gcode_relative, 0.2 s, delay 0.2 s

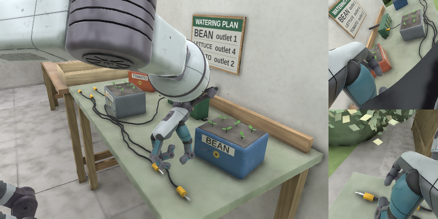R 539 -479 884, -2 -43 -90, -100 6 0, 16, tips 24 32 133, 25 84 135, 9 54 93. L 640 622 1107, 0 0 -100, -49 87 0, 16, tips 25 -33 133, 25 -84 135, 8 -54 93. Base. Camera 226 -945 1306, 47 79 -40, 86 -51 0

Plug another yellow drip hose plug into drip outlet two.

T1 G91 G1 X-3.2 Y-12.6 Z-22.5 A0.0 B0.1 C0.5 S16.8
T2 G91 G1 X0.0 Y0.0 Z0.0 A0.0 B0.0 C0.0 S16.0
